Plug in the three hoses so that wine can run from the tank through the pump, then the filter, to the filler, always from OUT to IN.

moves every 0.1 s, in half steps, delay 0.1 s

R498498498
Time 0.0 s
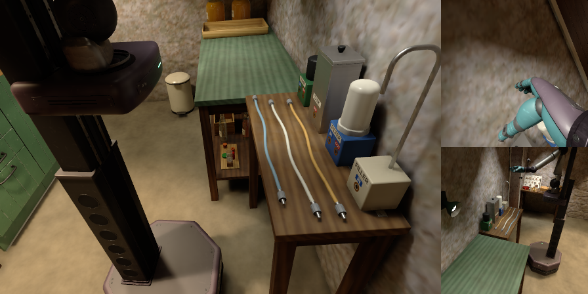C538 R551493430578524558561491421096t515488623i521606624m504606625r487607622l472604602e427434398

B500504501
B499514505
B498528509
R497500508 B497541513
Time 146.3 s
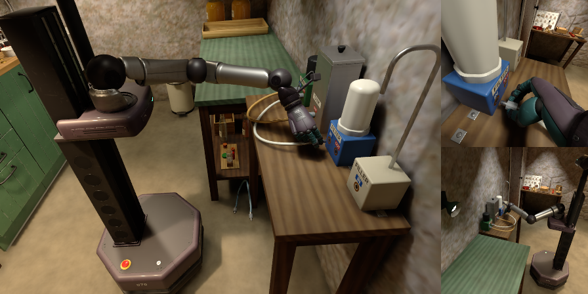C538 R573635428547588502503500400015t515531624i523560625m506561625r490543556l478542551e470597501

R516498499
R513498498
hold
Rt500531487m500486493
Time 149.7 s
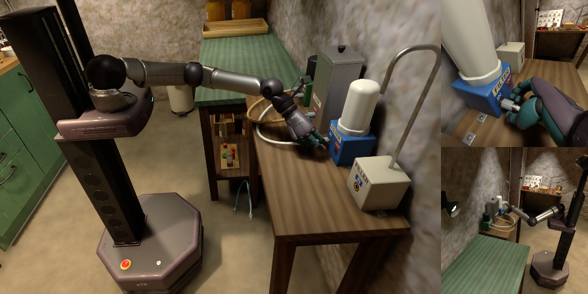C538 R574636428564577504506500400026t515526624i524567625m506567625r490540566l479539559e465602505

Ri500495500m500496500
Rt500499500i500495500m500496500
Ri500495500m500496500
Ri499500500m500495500
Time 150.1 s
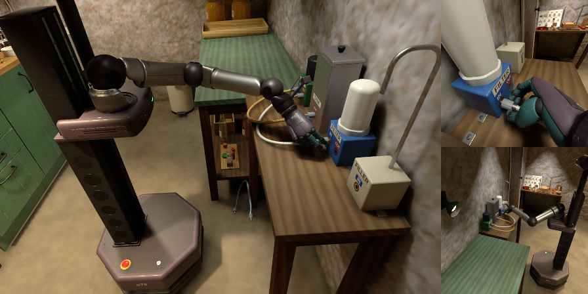C538 R574636428564577504506500400020t515527625i524562626m506562625r490540566l479539559e465602505

Rm500495500
Rm500495500
Rt500502500i500498500m500500499
Rt501516496i499491498m500494497r500500499l500500499
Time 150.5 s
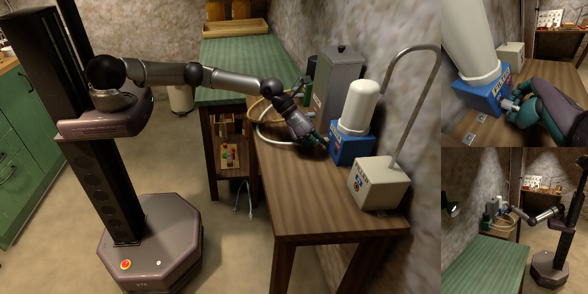C538 R574636428564577504506500400019t515527624i523563626m506558625r490540566l479539559e465602505

Rt502524492i499487496m499490495r500500497l500500497
Rt503527490i498486494m499488494l501500497
R500498498t503530488i497483493m499488494r500500497
R504498501500504500500t504534485i497481492m499487493r500500497l501501497
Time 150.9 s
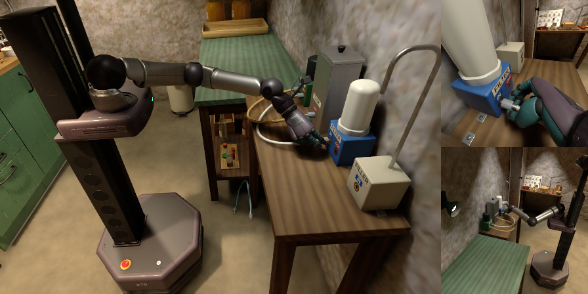C538 R574636428564577504506500400013t515530624i523561625m506555624r491540563l479539556e465602505

R508496501500508500500t505539481i497478491m499484491
R511496504500512502500t506543477i496476490m500482490r500500497l500500498
R517496505500512502500t507545475i494475489m500480489r499500497l500500498
R523496508500512500500l500500498
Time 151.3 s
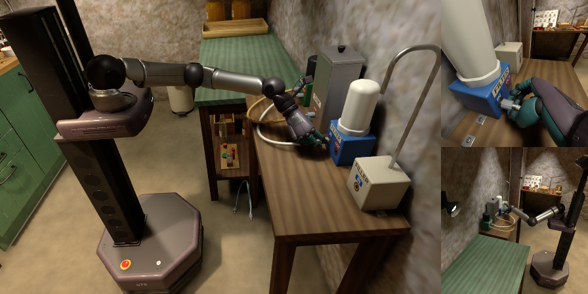C538 R575636428563577500500500400010t513532623i528559625m505554624r490540559l479539554e466603504

R527496509500510500500t509545475m499480488r500501498l500501498
R531496510500508500500
R531496510500508500500
R527494509500508500500i493474489m499479488r499501499l500501499
